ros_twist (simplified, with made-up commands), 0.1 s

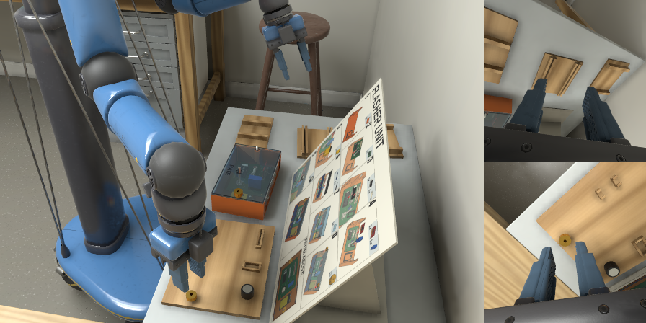R 369 -569 72, 0 0 -100, 50 87 0, 27. L 489 18 154, 39 -19 -90, 89 32 32, 46. Base. Camera 542 -1037 695, -14 77 -62, 98 18 0

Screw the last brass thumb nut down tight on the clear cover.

right_twist: {linear: {x: 0.000, y: -0.001, z: -0.022}, angular: {x: 0.00, y: 0.00, z: 0.00}}
right_gripper: {position: 0.027}
left_twist: {linear: {x: 0.000, y: 0.000, z: 0.000}, angular: {x: 0.00, y: 0.00, z: 0.00}}
left_gripper: {position: 0.046}
cmd_vel: {linear: {x: 0.000, y: 0.000}, angular: {z: 0.00}}
